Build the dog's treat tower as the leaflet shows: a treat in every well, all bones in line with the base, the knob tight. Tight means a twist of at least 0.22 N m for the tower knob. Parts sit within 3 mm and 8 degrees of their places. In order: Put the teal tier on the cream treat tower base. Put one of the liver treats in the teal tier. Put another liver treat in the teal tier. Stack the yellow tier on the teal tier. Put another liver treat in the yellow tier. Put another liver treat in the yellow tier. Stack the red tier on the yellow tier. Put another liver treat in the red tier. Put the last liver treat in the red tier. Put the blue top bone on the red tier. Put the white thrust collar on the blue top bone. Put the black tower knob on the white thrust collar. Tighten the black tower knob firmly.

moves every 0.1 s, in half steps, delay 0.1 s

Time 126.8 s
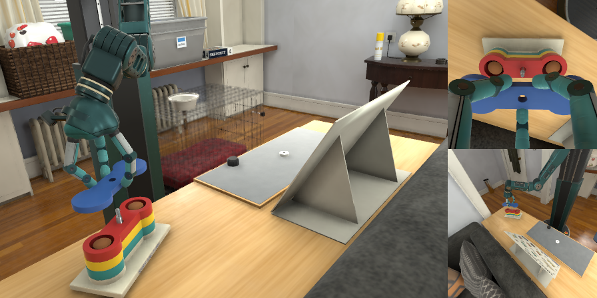C522 R440580404503600499571499571044t500475650i521512650m463521652e444532483

R500548500
R500546500
R501542502
R498532501
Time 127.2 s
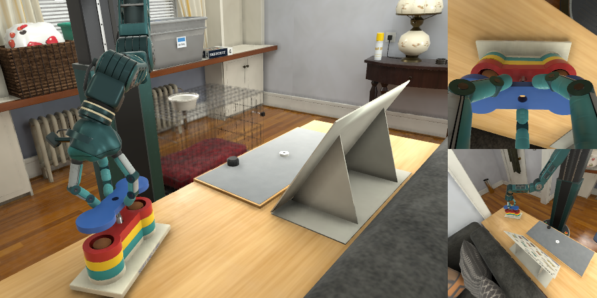C522 R440590404504600497570499571044t500475650i521512650m463521652e443533484

R500522500
R500516500
R500516500
R500510500499500498500
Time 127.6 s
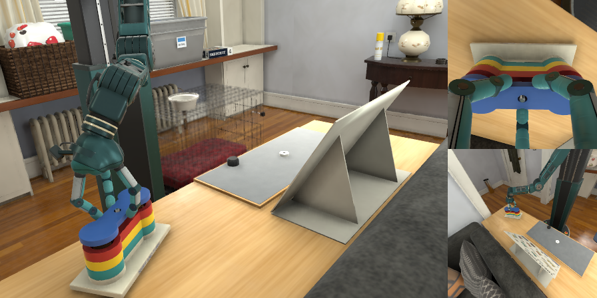C522 R440596404504600497570499571044t500475650i521512650m463521652e443533484

hold
hold
R500506500
R500514500
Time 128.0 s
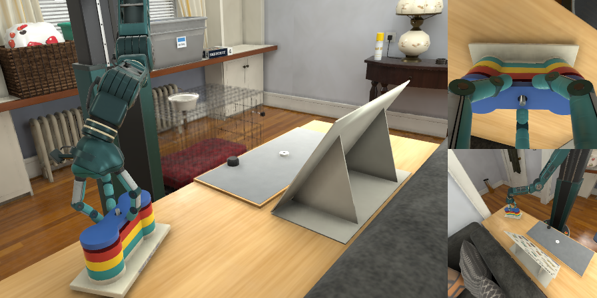C522 R440598404505600497571498571044t500475650i521512650m463521652e443533484

hold
hold
R501500502
hold
